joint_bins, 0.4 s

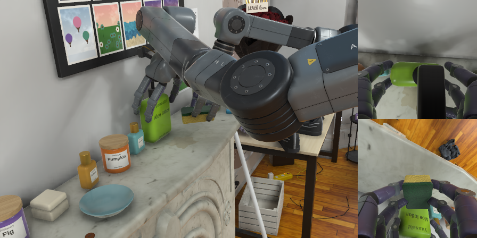R joints 52 35 -47 92 -124 86 98, 689 -72 87, 31 19 -93, -52 85 0, 47, tips 22 -32 176, 22 34 176, -22 33 177, -22 -33 176. L joints 64 16 -51 67 -137 80 -51, 813 -8 113, 44 -12 -89, 1 -99 14, 112, tips 22 69 176, 22 -63 176, -22 -66 176, -22 65 176. Torso joints 878. Camera 251 774 417, 49 -80 -35, -86 -50 -7

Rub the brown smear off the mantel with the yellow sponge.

128 132 130 133 131 130 129 53 128 128 128 128 128 128 128 128 128 128 128 128 128 128 128 128 128 128 128 165 128 128 128 128 128 128 128 128 128 128 128 128 128
